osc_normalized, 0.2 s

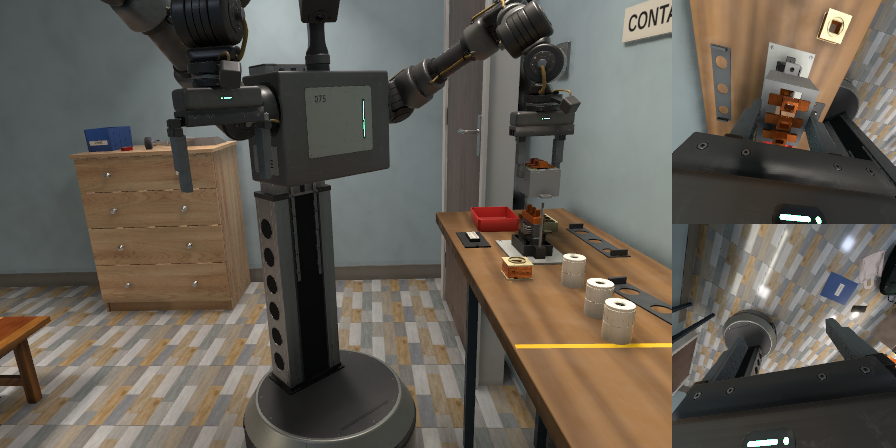R 447 -473 1064, 0 0 -100, 0 -100 0, 110. L 579 150 998, 0 0 -100, -69 -73 0, 57. Base. Camera 1037 -747 1160, -76 60 -27, 63 78 -5

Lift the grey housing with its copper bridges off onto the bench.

[0.000, 0.000, 0.000, 0.000, 0.000, 0.000, -1.00, 0.057, 0.094, 0.000, 0.000, 0.000, 0.000, 0.14, 0.000, 0.000, 0.000]
